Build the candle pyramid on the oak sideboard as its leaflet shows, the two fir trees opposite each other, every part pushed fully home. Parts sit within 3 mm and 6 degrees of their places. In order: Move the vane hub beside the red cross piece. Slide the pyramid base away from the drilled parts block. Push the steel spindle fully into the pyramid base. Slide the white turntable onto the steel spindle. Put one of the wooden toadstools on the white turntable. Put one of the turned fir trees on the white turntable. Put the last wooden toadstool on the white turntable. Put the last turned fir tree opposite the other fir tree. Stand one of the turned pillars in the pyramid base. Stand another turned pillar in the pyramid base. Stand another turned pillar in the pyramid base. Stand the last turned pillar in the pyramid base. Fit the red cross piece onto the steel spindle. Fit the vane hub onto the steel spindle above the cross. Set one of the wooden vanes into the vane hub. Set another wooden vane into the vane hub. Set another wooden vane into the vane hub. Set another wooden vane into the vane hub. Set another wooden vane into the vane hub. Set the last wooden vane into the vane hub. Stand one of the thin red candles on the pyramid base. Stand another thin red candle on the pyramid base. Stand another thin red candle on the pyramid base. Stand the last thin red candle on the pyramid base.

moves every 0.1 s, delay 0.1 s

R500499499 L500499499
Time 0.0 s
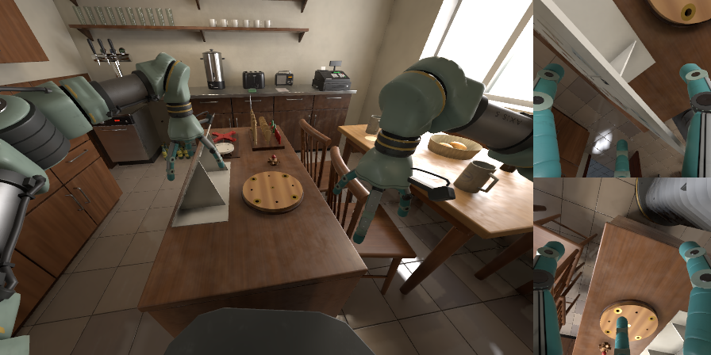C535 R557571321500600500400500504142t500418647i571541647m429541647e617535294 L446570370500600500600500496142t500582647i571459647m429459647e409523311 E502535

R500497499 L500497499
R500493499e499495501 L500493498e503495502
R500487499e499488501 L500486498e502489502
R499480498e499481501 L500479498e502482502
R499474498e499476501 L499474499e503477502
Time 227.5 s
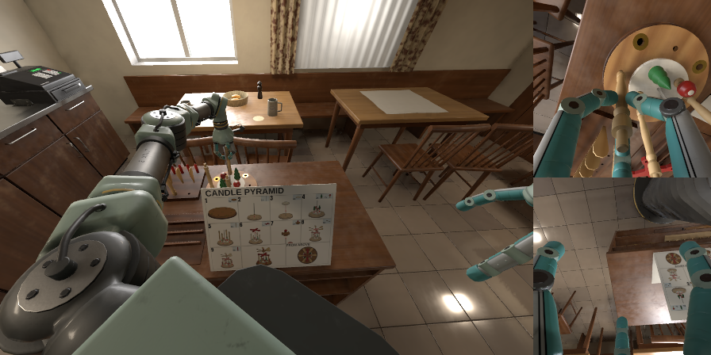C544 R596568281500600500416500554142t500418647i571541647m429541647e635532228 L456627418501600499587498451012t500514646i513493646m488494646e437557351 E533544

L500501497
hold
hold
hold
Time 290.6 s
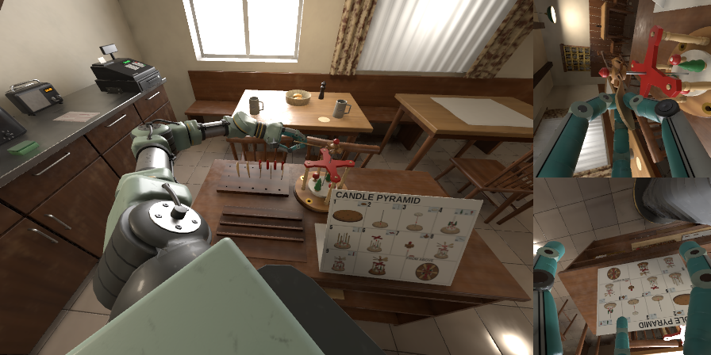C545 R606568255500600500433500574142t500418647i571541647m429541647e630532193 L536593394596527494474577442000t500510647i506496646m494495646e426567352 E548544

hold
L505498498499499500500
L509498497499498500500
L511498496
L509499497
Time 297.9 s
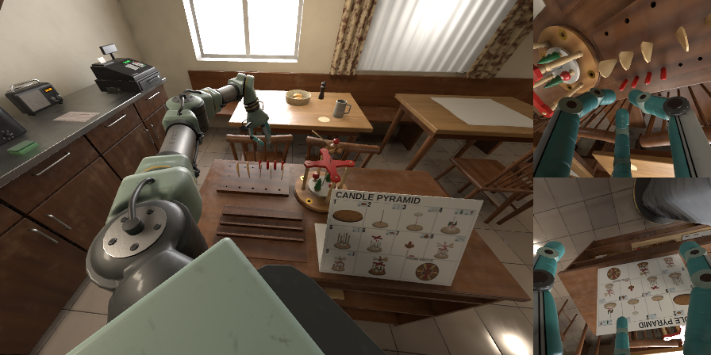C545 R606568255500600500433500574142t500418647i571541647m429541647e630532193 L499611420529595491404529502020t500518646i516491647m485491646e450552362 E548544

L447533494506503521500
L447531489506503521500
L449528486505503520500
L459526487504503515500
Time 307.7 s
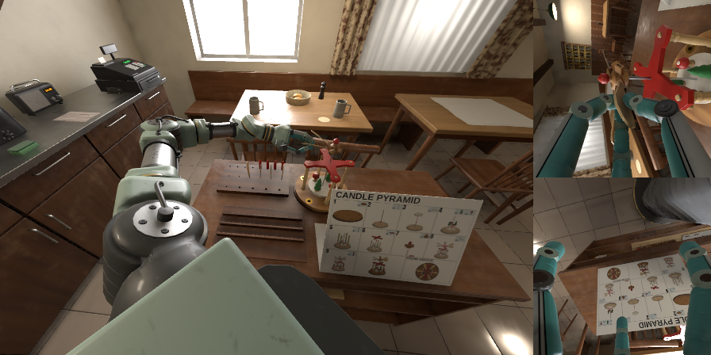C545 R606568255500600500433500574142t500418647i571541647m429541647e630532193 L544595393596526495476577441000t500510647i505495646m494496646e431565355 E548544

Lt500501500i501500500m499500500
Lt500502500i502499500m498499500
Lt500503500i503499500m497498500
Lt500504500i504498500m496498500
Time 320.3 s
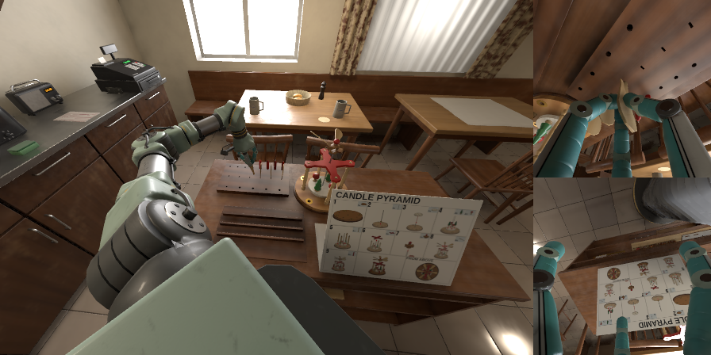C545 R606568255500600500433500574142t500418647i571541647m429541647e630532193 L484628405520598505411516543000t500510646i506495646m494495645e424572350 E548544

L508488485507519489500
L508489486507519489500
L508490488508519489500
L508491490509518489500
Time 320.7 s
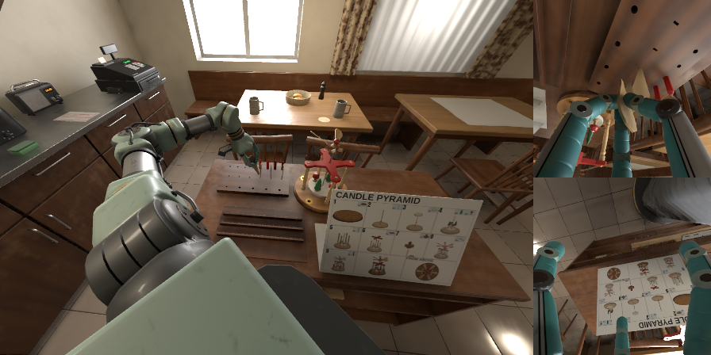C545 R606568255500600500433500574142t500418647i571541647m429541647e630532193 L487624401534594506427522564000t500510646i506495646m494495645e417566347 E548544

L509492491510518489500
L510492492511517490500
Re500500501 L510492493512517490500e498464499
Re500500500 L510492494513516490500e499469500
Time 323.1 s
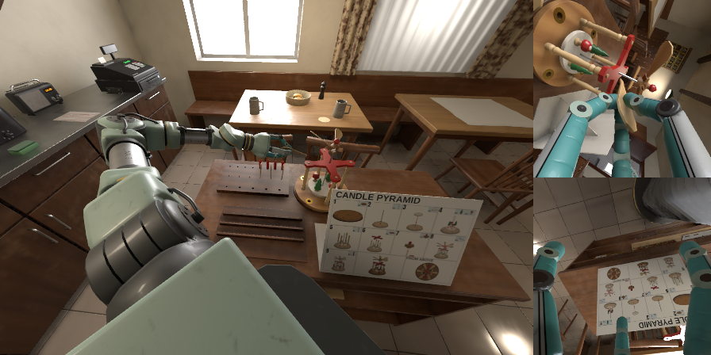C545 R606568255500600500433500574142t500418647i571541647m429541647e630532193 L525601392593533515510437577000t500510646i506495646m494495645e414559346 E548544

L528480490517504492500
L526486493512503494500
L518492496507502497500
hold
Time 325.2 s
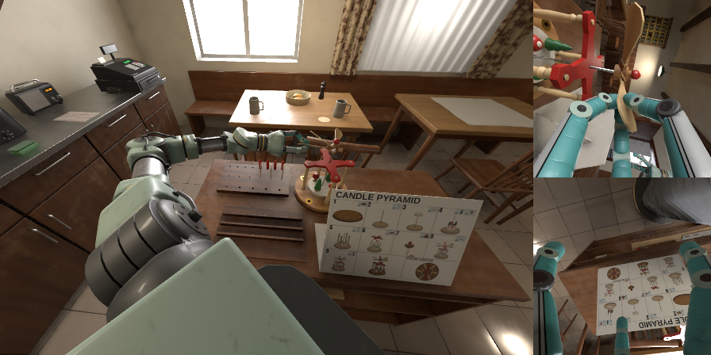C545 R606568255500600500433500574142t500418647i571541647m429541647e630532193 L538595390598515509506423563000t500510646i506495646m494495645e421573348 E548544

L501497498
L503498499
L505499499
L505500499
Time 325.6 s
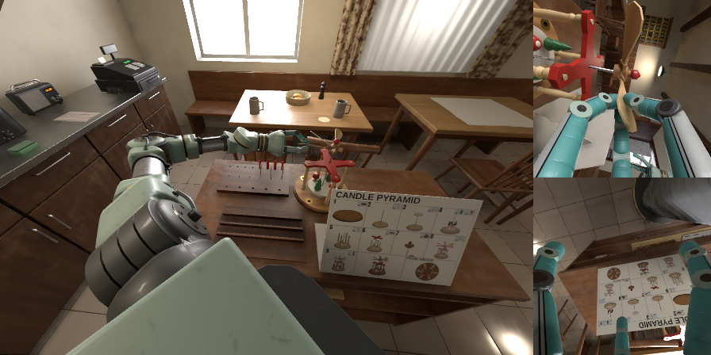C545 R606568255500600500433500574142t500418647i571541647m429541647e630532193 L539595390598516509506423563000t500510646i506495646m494495645e421573348 E548544

L505500499
L504499499
L504499499
hold
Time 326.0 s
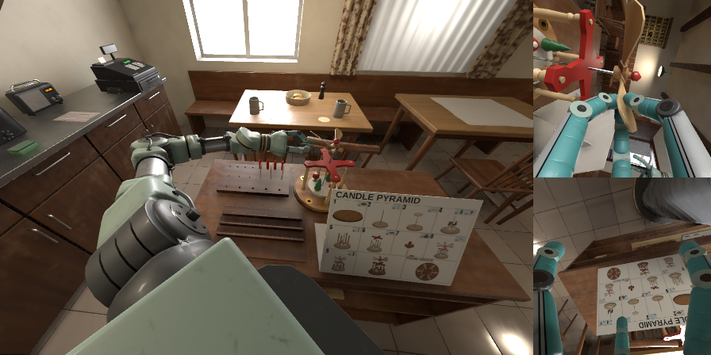C545 R606568255500600500433500574142t500418647i571541647m429541647e630532193 L541595391598515509506423563000t500510646i506495646m494495645e423574349 E548544

L501499498
hold
hold
hold
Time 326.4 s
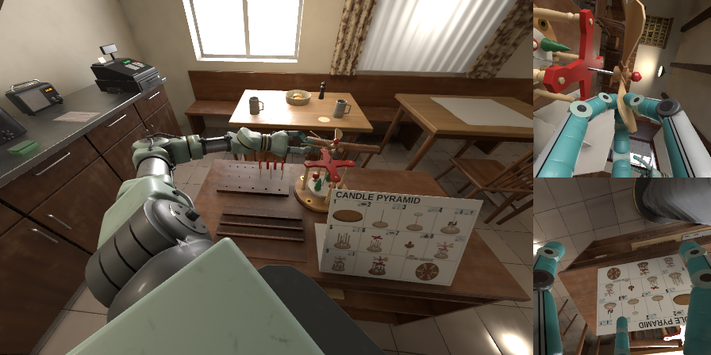C545 R606568255500600500433500574142t500418647i571541647m429541647e630532193 L542595391598516509506423563000t500510646i506495646m494495645e424575349 E548544

L502499498
L504500499
L506500499
L506500499
L505500498
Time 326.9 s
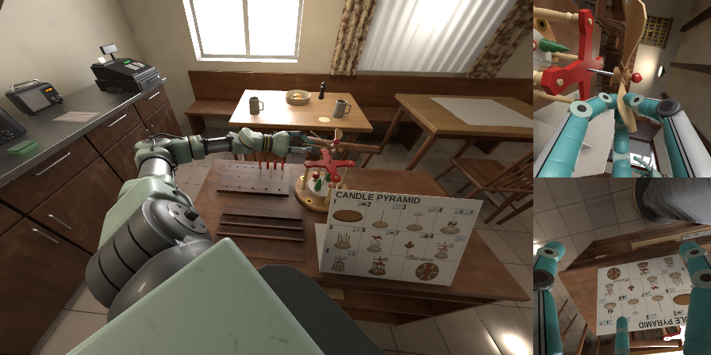C545 R606568255500600500433500574142t500418647i571541647m429541647e630532193 L543596391598516509506423563000t500510646i506495646m494495645e425575350 E548544

L504499498m509506494
Lt500495497i494505495m505504496
Lt500502499i503500499m497499499
Lt500507501i509496501m492496501
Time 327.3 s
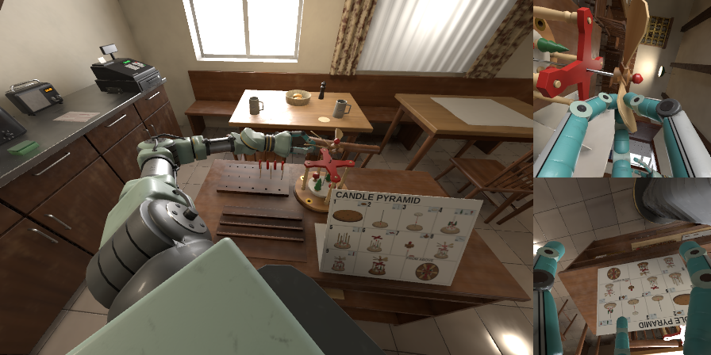C545 R606568255500600500433500574142t500418647i571541647m429541647e630532193 L545596391598516509506423563001t500510646i506495646m494495645e426576350 E548544

Lt500507501m492496502
Lt500506501i508496502m493497502
Lt500502500i504498501
hold
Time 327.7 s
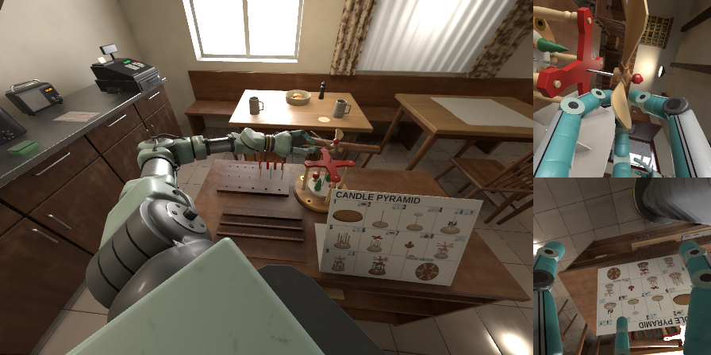C545 R606568255500600500433500574142t500418647i571541647m429541647e630532193 L545596391598516509506423563018t500518647i515491647m486492647e426576350 E548544

L499499499500501500500
L498499501500503500500
L498498504500506501500
L498498508501509502500
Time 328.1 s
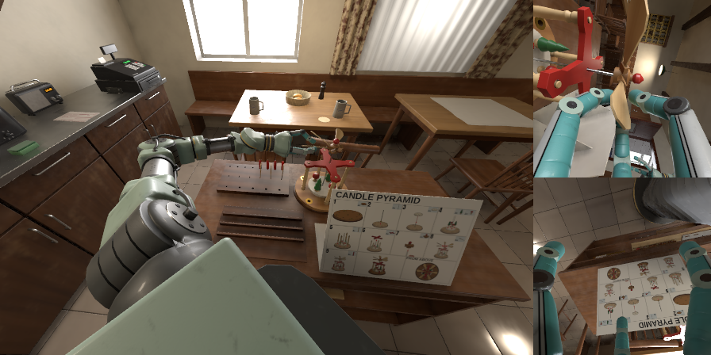C545 R606568255500600500433500574142t500418647i571541647m429541647e630532193 L544596391599516507508423563020t500518647i516491647m485491647e426576350 E548544

L499499512501511504500
L501499516503511507500
L502498518505510510500
L504497519507509512500
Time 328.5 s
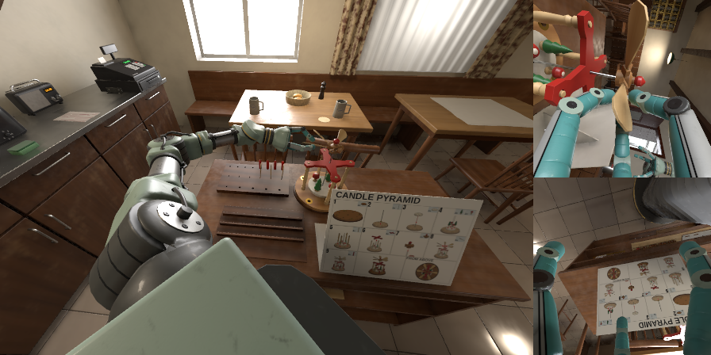C545 R606568255500600500433500574142t500418647i571541647m429541647e630532193 L544596396598521495520422560020t500518647i516491647m485491647e432576353 E548544

L505497518508508513500
L507497518509508513500
L508497517510508512500
L510497516511508510500
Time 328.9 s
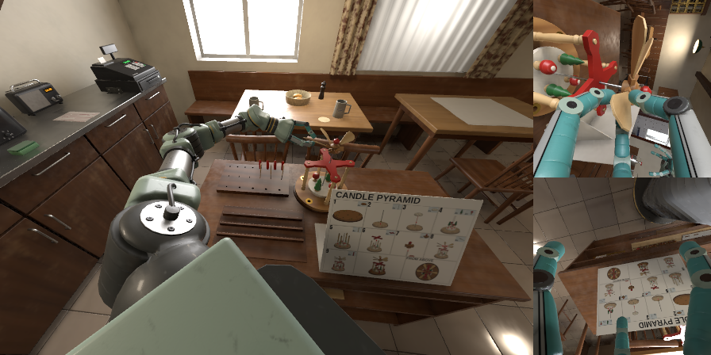C545 R606568255500600500433500574142t500418647i571541647m429541647e630532193 L546596403592536488537421549020t500518647i516491647m485491647e441573358 E548544

L511497515512507509500
L513496514513507508500
L514496513513507508500
L514497511512507507500
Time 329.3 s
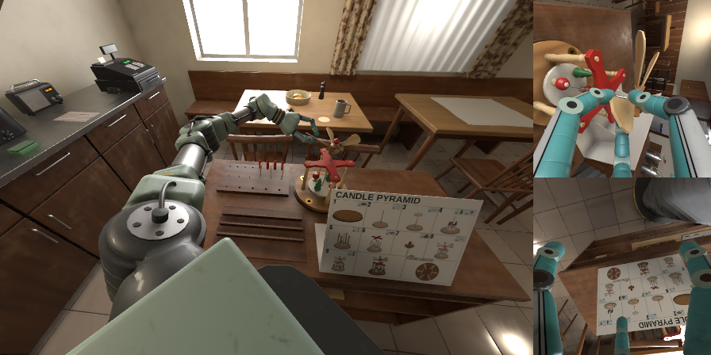C545 R606568255500600500433500574142t500418647i571541647m429541647e630532193 L550596409587548485550420533020t500518647i516491647m485491647e453569361 E548544

L513497508511507505500
L510497505509505503500
L507498503506503502500
L503498501504502501500
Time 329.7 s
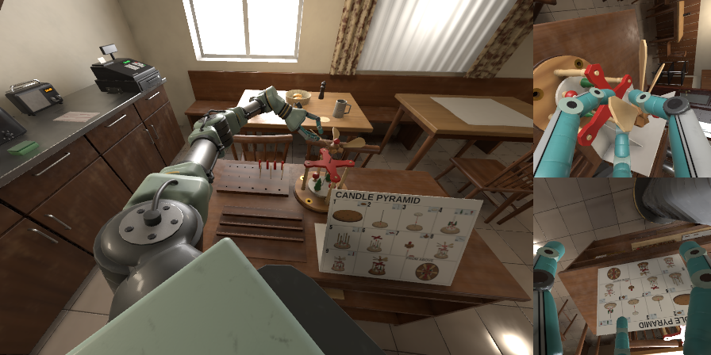C545 R606568255500600500433500574142t500418647i571541647m429541647e630532193 L554596412582555485557420519020t500518647i516491647m485491647e463566363 E548544

hold
L500498498
hold
hold
hold
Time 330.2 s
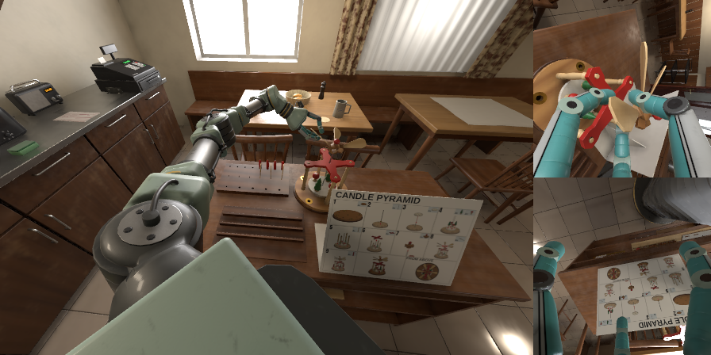C545 R606568255500600500433500574142t500418647i571541647m429541647e630532193 L555596413582556485557420516020t500518647i516491647m485491647e466565363 E548544

hold
L500498497
hold
L500498498
L500498498
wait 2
L491492499
L481486501499499500500
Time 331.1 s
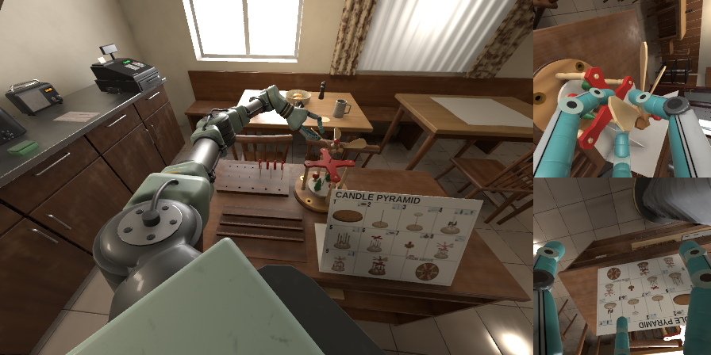C545 R606568255500600500433500574142t500418647i571541647m429541647e630532192 L555596413582556485557420516020t500518647i516491647m485491647e466565363 E548544

L475482503497497502500
L476484503493494504500
L482489502490491507500
L488494502487489509500
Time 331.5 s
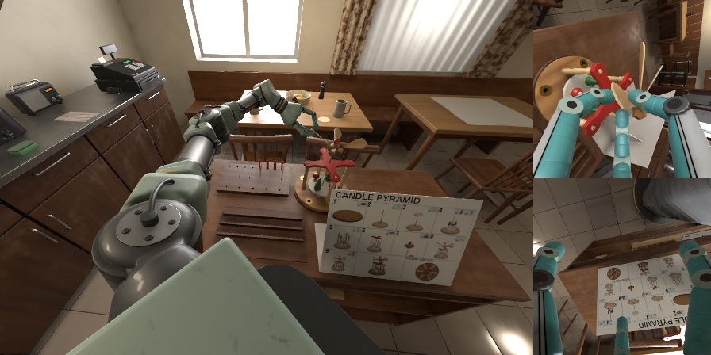C545 R606568255500600500433500574142t500418647i571541647m429541647e630532192 L548592414581557486558422521020t500518647i516491647m485491647e461562363 E548544

L493497502485487510500
L494498501484487511500
L493499501485486511500
L491500500485486510500
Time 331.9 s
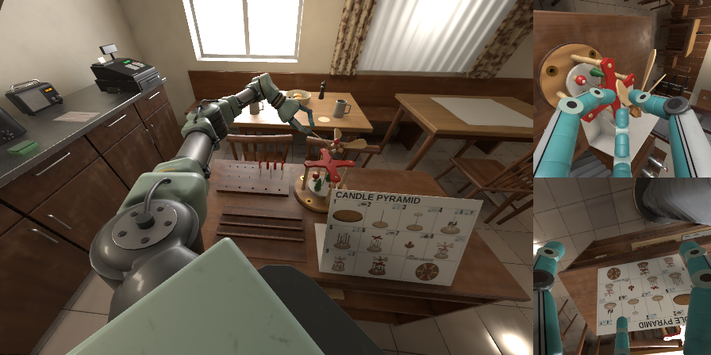C545 R606568255500600500433500574142t500418647i571541647m429541647e630532192 L545591416576563487562434543020t500518647i516491647m485491647e461559364 E548544

R499499498 L490501500486485510500
L489501500486485510500
L489502499487485510500
L489502499487484510500
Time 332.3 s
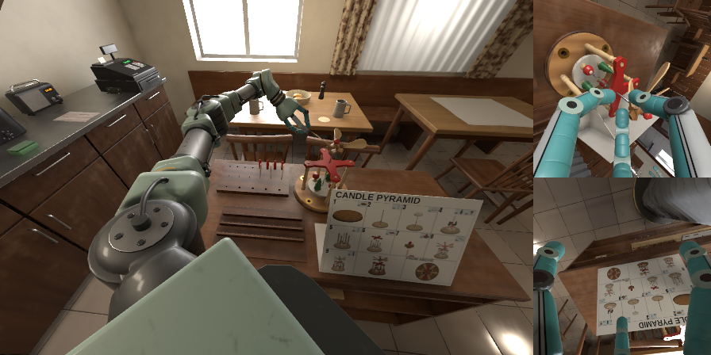C545 R606568255500600500433500574142t500418647i571541647m429541647e630532193 L541592416570571488560452564020t500518647i516491647m485491647e462556364 E548544

L488504499487484510500
L488504498487484510500
L487505498488483510500
L486504497489483510500
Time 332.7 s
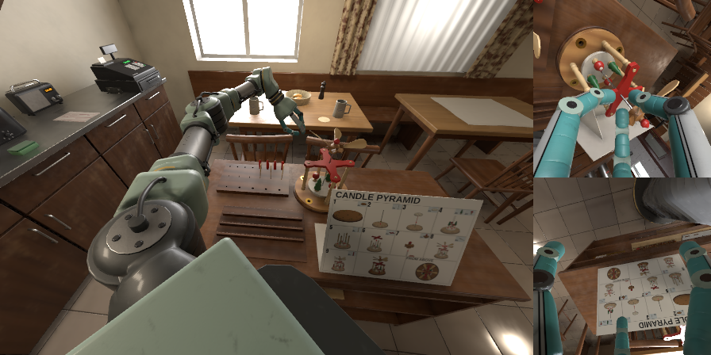C545 R606568255500600500433500574142t500418647i571541647m429541647e630532193 L537594417563577489550470581020t500518647i516491647m485491647e461554364 E548544

L485505497489483510500
L486505497489483510500
L486506497490482509500
L485507497490482509500
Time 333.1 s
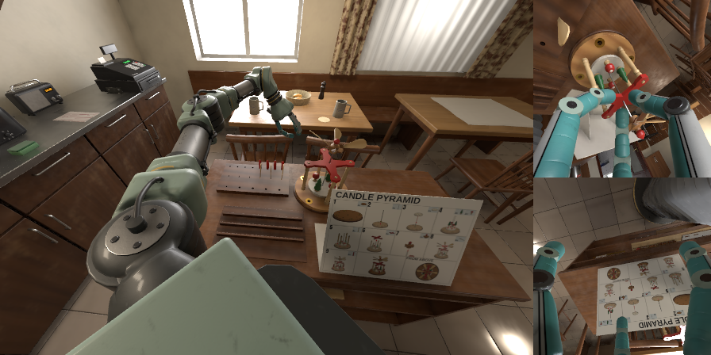C545 R606568255500600500433500574142t500418647i571541647m429541647e630532193 L532596417555583490534488593020t500518647i516491647m485491647e459553364 E548544

L484508497491481509500
L484508497491481510500
L485508496491481510500
L484508496491481509500
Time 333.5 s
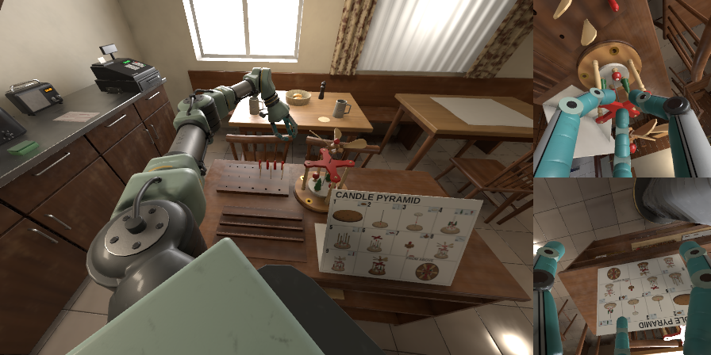C545 R606568255500600500433500574142t500418647i571541647m429541647e630532192 L526600417548588492512502599020t500518647i516491647m485491647e457553363 E548544

L484509496492481509500
L484510496493480509500
L484510496493480509500
L484510496493480509500
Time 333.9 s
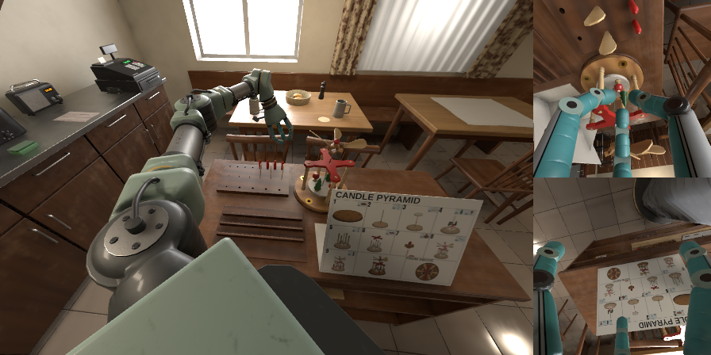C545 R606568255500600500433500574142t500418647i571541647m429541647e630532193 L520604416539592493487512598020t500518647i516491647m485491647e454552363 E548544

L484511496494480509500
L484511496495480509500
L484512496495479509500
L484511496496479509500
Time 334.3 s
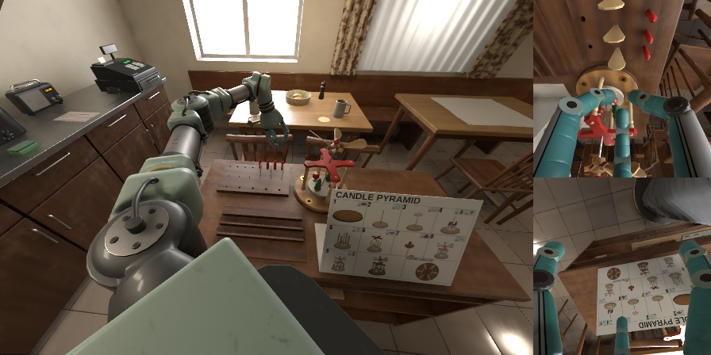C545 R606568255500600500433500574142t500418647i571541647m429541647e630532193 L514608415530595495462517591020t500518647i516491647m485491647e452553363 E548544

L485512495496479508500
L485511496497479508500
L486512496497479508500
L486512497497479508500
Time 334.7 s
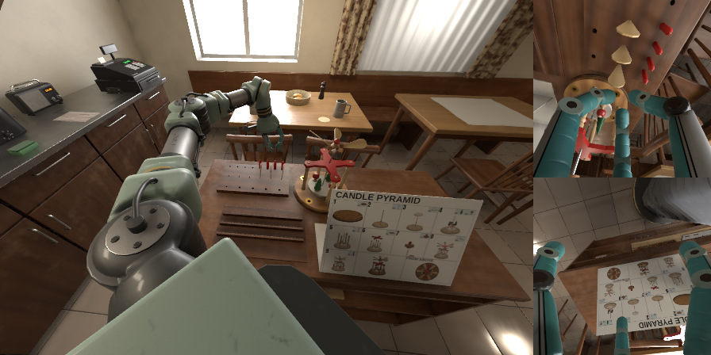C545 R606568255500600500433500574142t500418647i571541647m429541647e630532193 L509613415521598497438516577020t500518647i516491647m485491647e450554362 E548544

L486513496498479508500
L486513496498479508500
L487513496499479508500
L488513497499478508500
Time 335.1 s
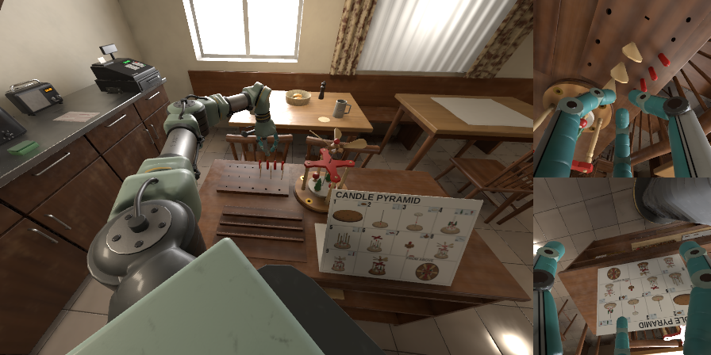C545 R606568255500600500433500574142t500418647i571541647m429541647e630532193 L503618414512599498419511557020t500518647i516491647m485491647e449555362 E548544

L489513497500478508500
L490513497501478508500
L490513497501479508500
L491514497502479507500
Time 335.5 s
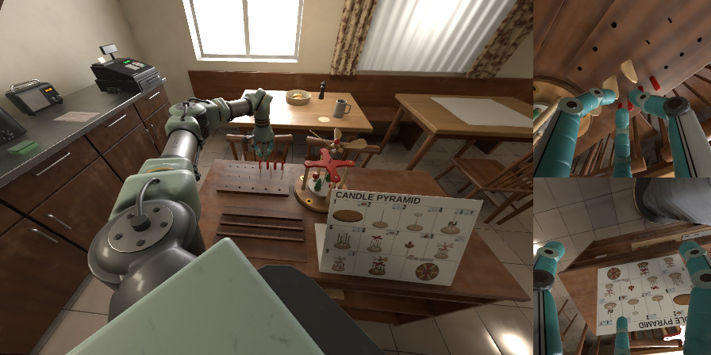C545 R606568255500600500433500574142t500418647i571541647m429541647e630532193 L499624414503600500406503533020t500518647i516491647m485491647e449557362 E548544

L492516497501483506500
L493518498501487504500
L495512499
L498506498
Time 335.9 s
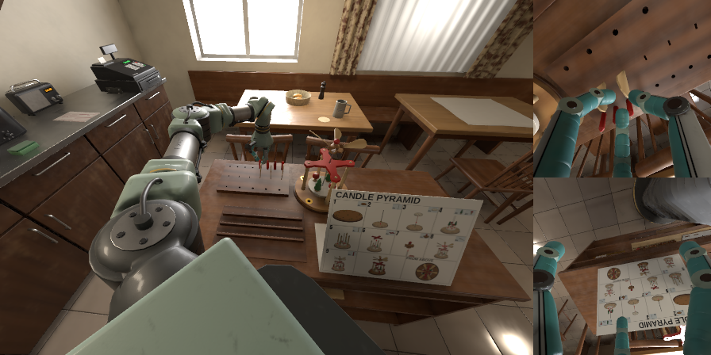C545 R606568255500600500433500574142t500418647i571541647m429541647e630532193 L496630413495600501401495512020t500518647i516491647m485491647e450559362 E548544

L500500498
L500498498500500501500
hold
hold
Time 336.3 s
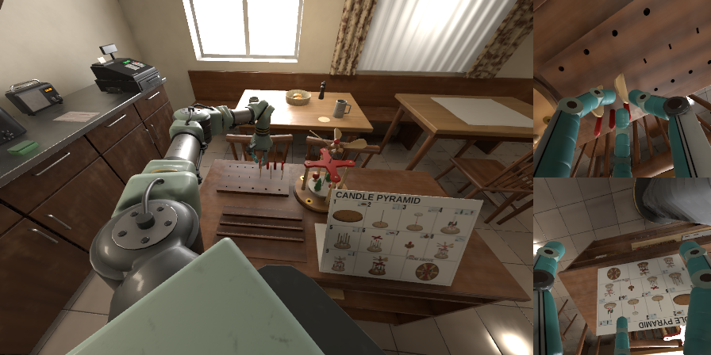C545 R606568255500600500433500574142t500418647i571541647m429541647e630532193 L495632413494600501401494509020t500518647i516491647m485491647e451560362 E548544

L502507498
L503517499
L502525499
L500526499
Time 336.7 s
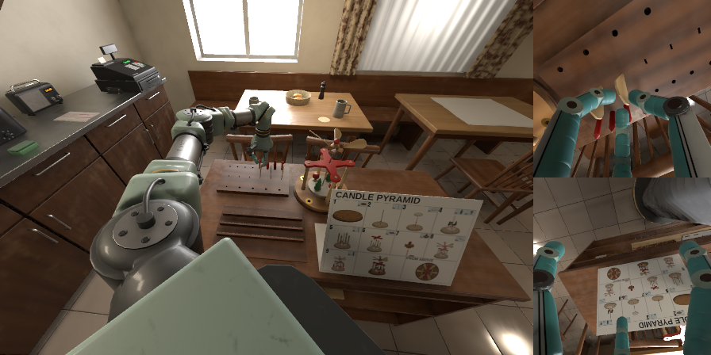C545 R606568255500600500433500574142t500418647i571541647m429541647e630532193 L496634413494600500401494509020t500518647i516491647m485491647e452562362 E548544

L499522498
L499516498
L499508498501500499500
L499503498
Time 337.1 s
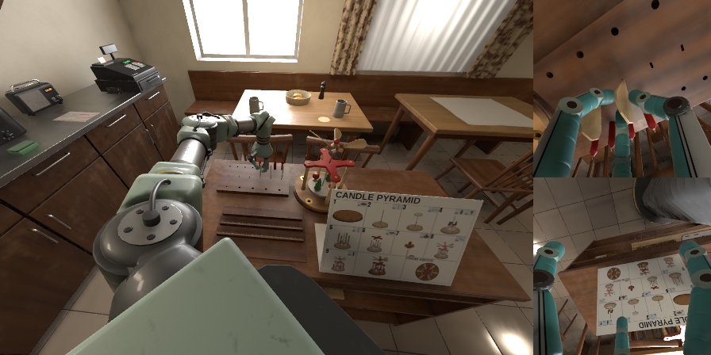C545 R606568255500600500433500574142t500418647i571541647m429541647e630532192 L496643413494600500401494510020t500518647i516491647m485491647e454566362 E548544

hold
Lt500496500i496503500m504502500
Lt500495500i495503500m505503500
Lt500495500i495503500
